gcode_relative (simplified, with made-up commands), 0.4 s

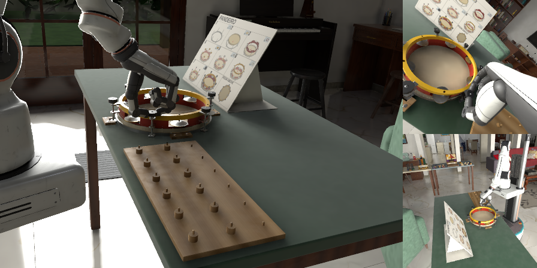R 498 158 55, 0 0 -100, 98 -22 0, 7, tips 24 45 154, 25 85 156, 9 62 98, -14 57 88, -30 56 79. Base. Camera -70 -664 426, 62 69 -38, 76 -65 6

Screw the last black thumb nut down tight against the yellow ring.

G91 G1 X-2.6 Y0.2 Z-0.5 A-0.1 B-0.4 C-40.2 S0.0
M100 (middle) 0.1 0.0 -5.0
M100 (ring) 0.2 1.1 -4.7
M100 (little) -0.8 1.0 -2.4
